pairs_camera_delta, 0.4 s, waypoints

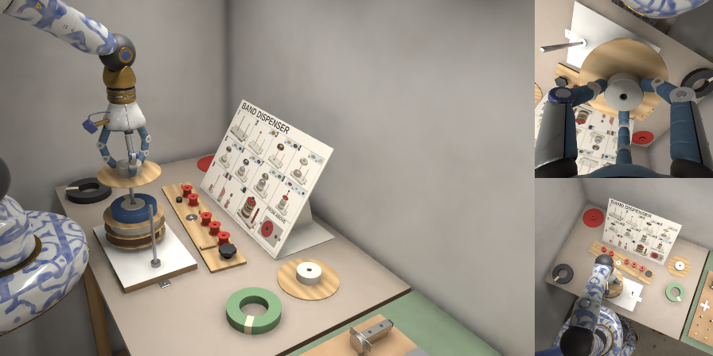R -319 -35 1037, -4 89 45, -46 -42 78, 52, tips 0 -34 146, 30 17 146, -28 17 146. Base. Camera 676, 4 -89 -46

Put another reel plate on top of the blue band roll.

position x=-1 y=+31 z=+16 rotation rx=+0.6 ry=+0.1 rz=+0.3 grip=-14 thumb thumb_x=+0 thumb_y=+10 thumb_z=-3 index index_x=-15 index_y=-8 index_z=-5 middle middle_x=+14 middle_y=-8 middle_z=-5 | base forward=+0 left=+0 turn_left=+0.0
